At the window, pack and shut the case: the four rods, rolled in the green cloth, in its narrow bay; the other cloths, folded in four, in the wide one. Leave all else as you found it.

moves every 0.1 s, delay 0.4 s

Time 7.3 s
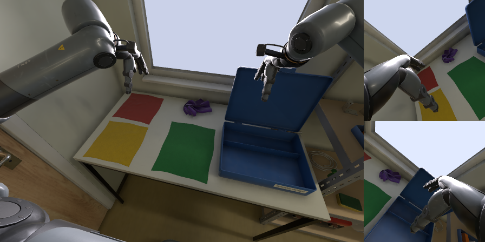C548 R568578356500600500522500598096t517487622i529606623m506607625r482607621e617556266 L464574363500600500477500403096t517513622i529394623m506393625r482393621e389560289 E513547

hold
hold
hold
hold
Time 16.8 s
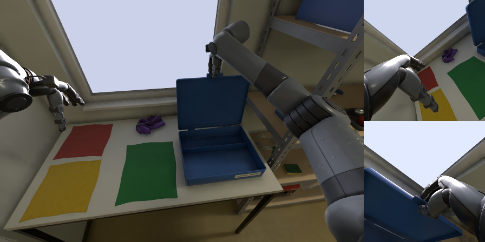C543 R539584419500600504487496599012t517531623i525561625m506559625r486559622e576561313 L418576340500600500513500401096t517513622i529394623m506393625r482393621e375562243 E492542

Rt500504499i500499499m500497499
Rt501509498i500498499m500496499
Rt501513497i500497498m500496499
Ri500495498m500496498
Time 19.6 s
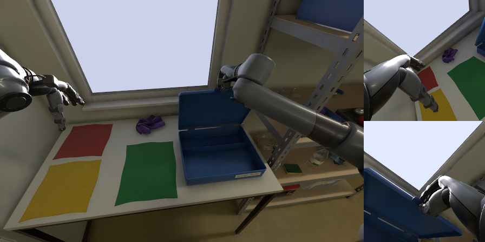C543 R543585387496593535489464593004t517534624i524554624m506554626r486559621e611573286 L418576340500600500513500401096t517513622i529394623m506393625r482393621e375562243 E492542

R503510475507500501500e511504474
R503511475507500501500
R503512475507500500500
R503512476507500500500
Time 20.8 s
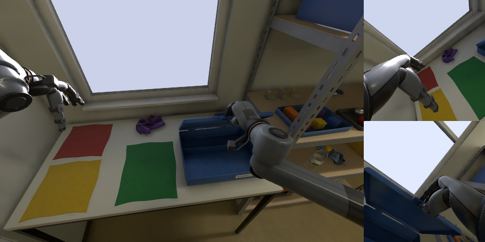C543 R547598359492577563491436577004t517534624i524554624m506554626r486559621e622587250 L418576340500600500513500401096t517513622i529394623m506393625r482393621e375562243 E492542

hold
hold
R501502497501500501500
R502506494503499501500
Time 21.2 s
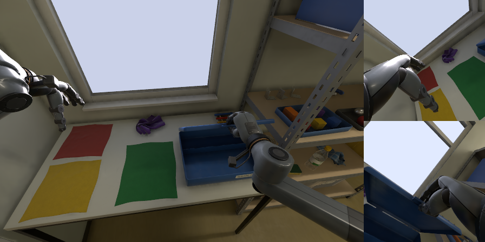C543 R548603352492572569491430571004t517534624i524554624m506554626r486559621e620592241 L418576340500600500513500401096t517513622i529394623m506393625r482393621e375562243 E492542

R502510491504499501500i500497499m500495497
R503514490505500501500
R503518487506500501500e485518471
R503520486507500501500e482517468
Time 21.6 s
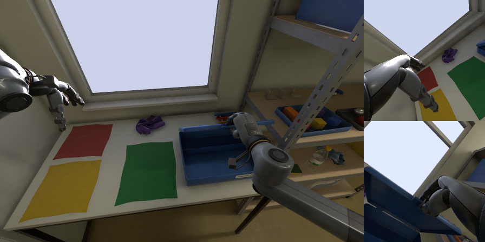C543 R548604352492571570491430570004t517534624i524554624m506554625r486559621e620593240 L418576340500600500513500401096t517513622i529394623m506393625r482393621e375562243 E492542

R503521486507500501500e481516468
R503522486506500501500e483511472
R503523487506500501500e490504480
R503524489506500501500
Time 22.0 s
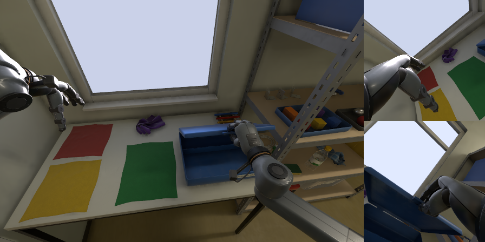C543 R548609348490565575492424565003t517534624i524554624m506554625r486559621e615599230 L418576340500600500513500401096t517513622i529394623m506393625r482393621e375562244 E492542

R503524490506500501500
R503524491507500501500
R503524491507500501500
R502524492507500501500
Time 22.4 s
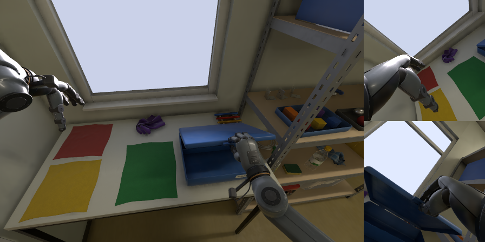C543 R549617342490557582493418556003t517534624i524554624m506554625r486559621e609603218 L418576340500600500513500401096t517513622i529394623m506393625r482393621e375562244 E492542

R502523493506500501500
R502523494506500501500
R502524494507500501500
R502525495507500501500
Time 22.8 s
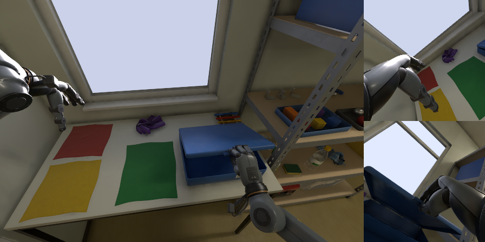C543 R550627336489547587494412547004t517534624i524554624m506554625r486559621e611601218 L418576340500600500513500401096t517513622i529394623m506393625r482393621e375562244 E492542

R501524496507500501500
R501524496506500501500e488514506
R501522497506500501500
R500519498505500501500
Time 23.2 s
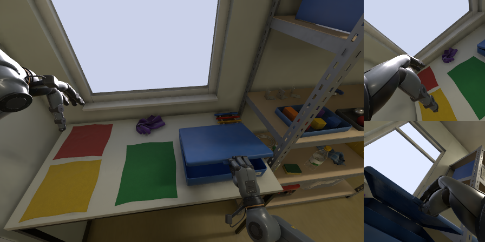C543 R550635333488539591495408539004t517533624i524554624m506554625r486559621e610603221 L418576340500600500513500401096t517513622i529394623m506393625r482393621e375562244 E492542

R500514499503501500500
R500510500502501500500
Rt502513496i500499500m500496499
R500501501500500500500
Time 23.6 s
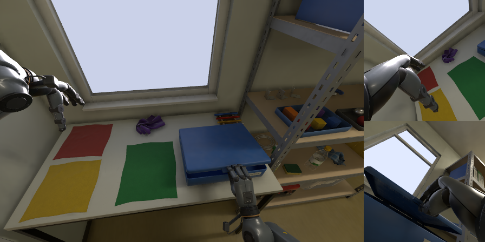C543 R551647331487528595497404528004t517533624i524553624m506554625r486559621e606608224 L418576340500600500513500401096t517513622i529394623m506393625r482393621e375562243 E492542

hold
hold
hold
hold
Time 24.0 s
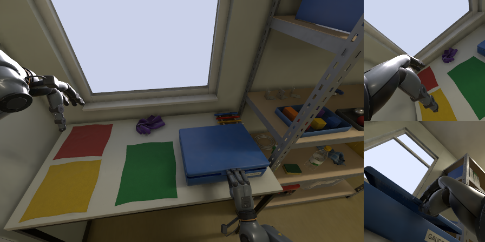C543 R551651330487524596497403523004t517533624i524553624m506553625r486559621e603611226 L418576340500600500513500401096t517513622i529394623m506393625r482393621e375562243 E492542

R500501501
R500502501500500500500
R500503502501500500500
R500504502
R500504502501501500500
R501504502501501500500
R501504502501500501500
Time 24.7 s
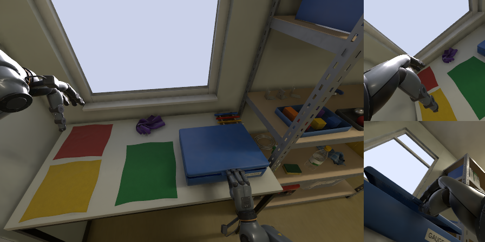C543 R551652330487523596497403523004t517533624i524553624m506553625r486559621e603611226 L418576340500600500513500401096t517513622i529394623m506393625r482393621e375562243 E492542

R501505502501500501500
R501505501
R501504502501501500500
R501504502
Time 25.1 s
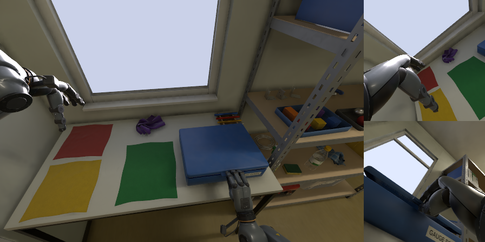C543 R551653330488521597497402521004t517533624i524553624m506553625r486559621e602613228 L418576340500600500513500401096t517513622i529394623m506393625r482393621e375562244 E492542

R500498500500500500500
hold
hold
hold
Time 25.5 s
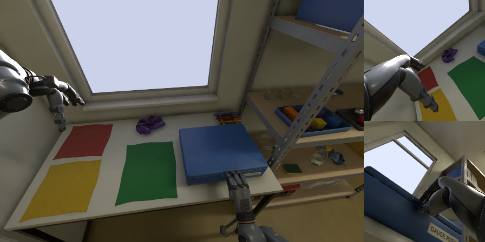C543 R551656330487519597498402519004t517533624i524553624m506553625r486559621e601614229 L418576340500600500513500401096t517513622i529394623m506393625r482393621e375562243 E492542

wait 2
R500500501t501508498m500498499
R501501501500501500500t500501500i500499500m500499500
Rt500499500i500501500m500501500r500501500
Rt500499500i500502500m500502500r500502500
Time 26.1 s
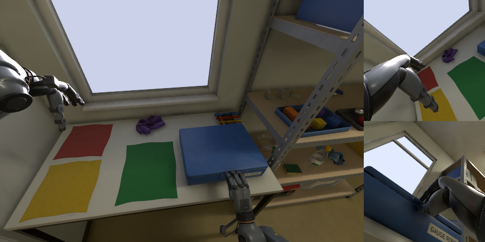C543 R551655330487519597498402519004t517533624i524553624m506553625r486559621e601614229 L418576340500600500513500401096t517513622i529394623m506393625r482393621e375562243 E492542

Rt500499499i500504500m500503500r500503500
Rt500499499i500505500m500504500r500503500
Rt500495499i501512501m500513500r499507500
Rt500492499i501516501m500515500r499508500
Rt500494500i501512501m500515500r500505500
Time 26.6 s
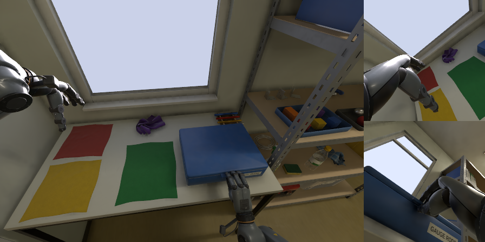C543 R551655330488519597498402519006t517530625i524553624m506553625r486560621e601614229 L418576340500600500513500401096t517513622i529394623m506393625r482393621e375562243 E492542

R499500500t500499500i500504500m500505500r500501500
Rt500503500m500499500
Ri500498500
R500501499
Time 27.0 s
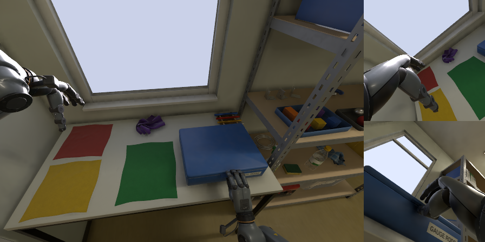C543 R551655330488519597498402519021t517526624i525563624m506564624r486566621e600614229 L418576340500600500513500401096t517513622i529394623m506393625r482393621e375562243 E492542

hold
R500501499
hold
hold
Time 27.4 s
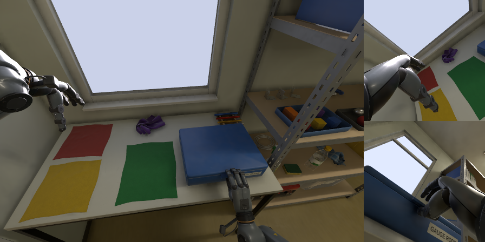C543 R551655330488519597498402519027t517525624i525568624m506569624r486567621e600614229 L418576340500600500513500401096t517513622i529394623m506393625r482393621e375562243 E492542

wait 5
R500500493500499500500t500498500i500503500m500503500r500503500
R501499487499499500500
R503496483495499499500t500498500
R504491484492499498500
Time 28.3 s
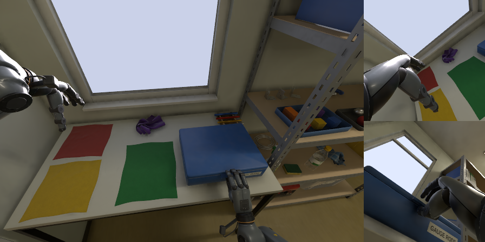C543 R551656330488519597498402519024t517526623i525567624m506567624r486567620e600614229 L418576340500600500513500401096t517513622i529394623m506393625r482393621e375562243 E492542

R504482490488499498500
R503475497485500498500
R503474500484500498500
R504476502485500498500e514475484
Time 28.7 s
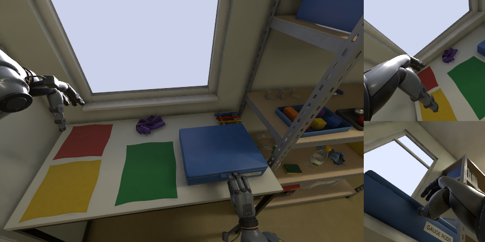C543 R552655324487524596497403524029t517524623i526570624m506570624r485570621e603611225 L418576340500600500513500401096t517513622i529394623m506393625r482393621e375562243 E492542

R505478507485500498500
R506480512485500498500
R507482518484500498500
R509483524484500498500
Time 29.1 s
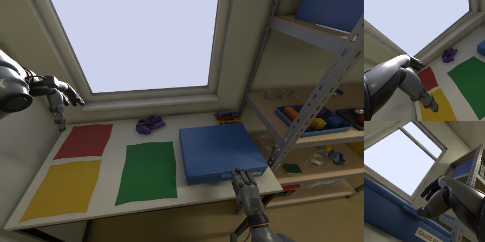C543 R553646323488546588494411545029t517524623i526570624m506570624r485570621e612599218 L418576340500600500513500401096t517513622i529394623m506393625r482393621e375562243 E492542

R510485527485500498500
R510486529486500498500e506500518
R511490531486500498500e523481542
R514495533484501497500
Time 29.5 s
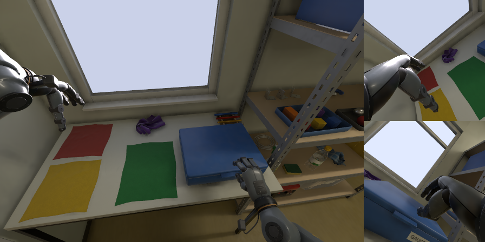C543 R556638329490566574491425565030t517524623i526570624m506570624r485570621e615592214 L418576340500600500513500401096t517513622i529394623m506393625r482393621e375562243 E492542

R518499536484501497500
R520500538484501497500
R522499539485501497500
R524499540485501497500
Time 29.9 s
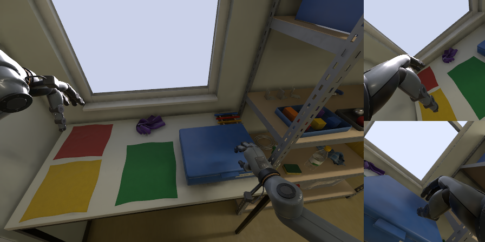C543 R561634341490581558488441580030t517524623i526570624m506570624r485570621e619590222 L418576340500600500513500401096t517513622i529394623m506393625r482393621e375562244 E492542

R526500540486501497500
R527501540488501498500
R524503536490501499500
R520503531491501499500
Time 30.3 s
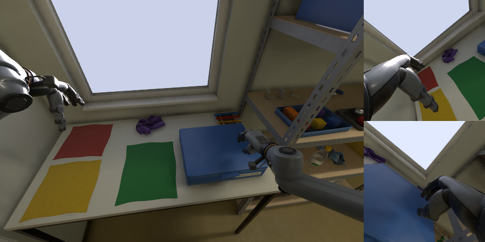C543 R568635354493592539486460591030t517524623i526570624m506570624r485570621e627573246 L418576340500600500513500401096t517513622i529394623m506393625r482393621e375562243 E492542

R514503523493501499500
R509502516496500499500
R505501508498500499500
hold
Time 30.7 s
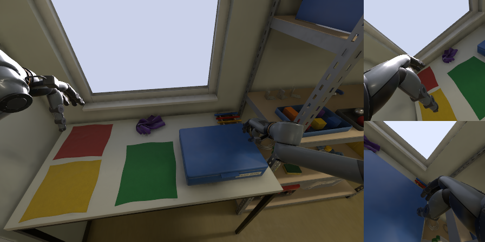C543 R580637372497598520486480597030t517524623i526570624m506570624r485570621e625563262 L418576340500600500513500401096t517513622i529394623m506393625r482393621e375562243 E492542

hold
hold
hold
B507500500
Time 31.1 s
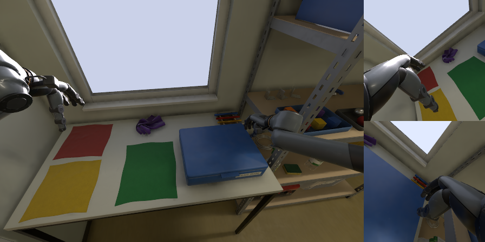C543 R584638377498599514486486598030t517524623i526570624m506570624r485570621e623562269 L418577340500600500513500401096t517513622i529394623m506393625r482393621e375562243 E492542

B520500500
B535500500
B546500501
B554500501
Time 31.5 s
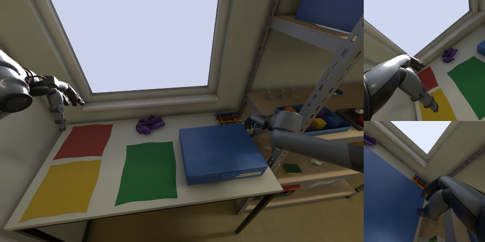C543 R584638378498599514486486598030t517524623i526570624m506570624r485570621e623562270 L418576340500600500513500401096t517513622i529394623m506393625r482393621e375562243 E492542

B557500500
B556500500
B550500500
B539500500
